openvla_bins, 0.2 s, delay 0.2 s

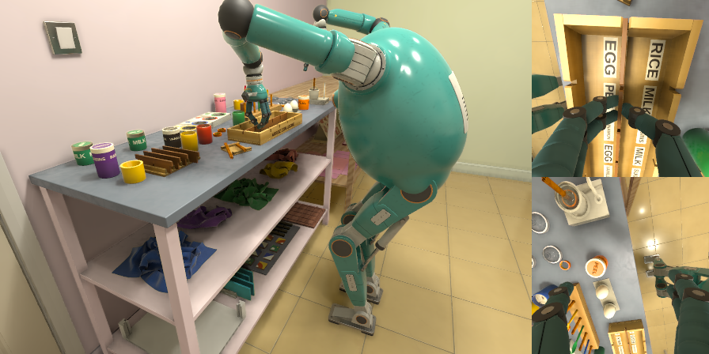R 257 -529 1442, 3 91 42, 79 23 -57, 126, tips 0 -75 146, 12 74 147, -12 74 147. L -27 -200 1122, 9 91 41, -85 -14 50, 0, tips 0 8 145, 12 -8 146, -12 -8 146. Base. Camera 1167, -3 -91 -41

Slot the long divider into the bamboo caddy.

128 128 128 128 128 128 255 128 128 128 128 128 128 128 128 128 128 128 128 128 128 128 0 128 141 134 128 118 132 128 118 133 128 128 128
